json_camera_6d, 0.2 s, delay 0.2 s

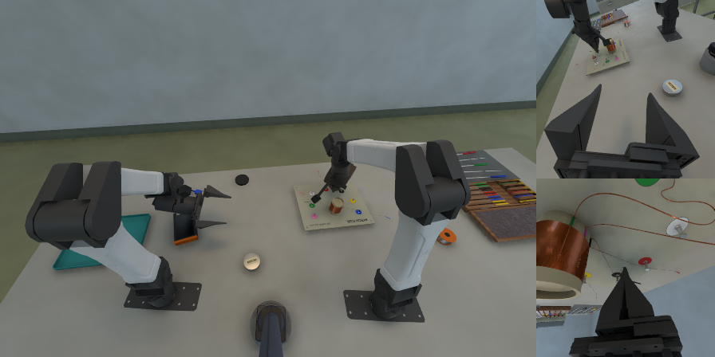R 253 47 796, 29 35 89, -78 -45 43, 0. L -128 93 617, 94 21 26, -13 95 -30, 75. Camera 645, 0 -68 -73
{"right": {"position": [0.253, 0.047, 0.796], "rotation": [-0.554, 0.820, -0.148, -0.782, -0.450, 0.431], "gripper": 0.000}, "left": {"position": [-0.128, 0.093, 0.617], "rotation": [0.304, -0.251, -0.919, -0.125, 0.946, -0.300], "gripper": 0.075}}

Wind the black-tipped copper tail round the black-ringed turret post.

{"right": {"position": [0.278, 0.061, 0.780], "rotation": [-0.575, 0.805, -0.146, -0.797, -0.511, 0.323], "gripper": 0.000}, "left": {"position": [-0.128, 0.093, 0.617], "rotation": [0.304, -0.252, -0.919, -0.126, 0.945, -0.300], "gripper": 0.075}}
